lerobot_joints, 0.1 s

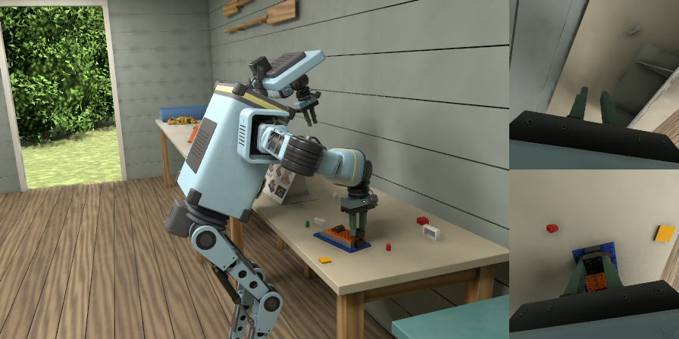R joints 110 99 -105 132 -104 73 -70, 298 -443 63, 0 0 -100, -97 -26 0, 30. L joints 145 62 -94 119 -85 91 -19, 475 295 327, 31 1 -95, -92 -25 -30, 24. Torso joints 402. Base. Camera -423 -1671 615, 28 93 -23, 95 -30 -4
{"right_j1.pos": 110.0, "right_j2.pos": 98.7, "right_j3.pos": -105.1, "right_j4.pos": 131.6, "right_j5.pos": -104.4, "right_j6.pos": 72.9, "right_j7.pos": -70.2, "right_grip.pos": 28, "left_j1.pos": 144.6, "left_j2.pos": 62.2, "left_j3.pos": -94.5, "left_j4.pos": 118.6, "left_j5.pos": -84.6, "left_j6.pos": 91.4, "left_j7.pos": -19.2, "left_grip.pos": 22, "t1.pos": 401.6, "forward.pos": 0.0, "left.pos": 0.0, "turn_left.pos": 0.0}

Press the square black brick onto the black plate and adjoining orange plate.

{"right_j1.pos": 109.7, "right_j2.pos": 98.5, "right_j3.pos": -105.2, "right_j4.pos": 131.7, "right_j5.pos": -104.8, "right_j6.pos": 72.6, "right_j7.pos": -69.8, "right_grip.pos": 0, "left_j1.pos": 144.6, "left_j2.pos": 62.2, "left_j3.pos": -94.5, "left_j4.pos": 118.6, "left_j5.pos": -84.6, "left_j6.pos": 91.5, "left_j7.pos": -19.2, "left_grip.pos": 22, "t1.pos": 401.3, "forward.pos": 0.0, "left.pos": 0.1, "turn_left.pos": 0.0}
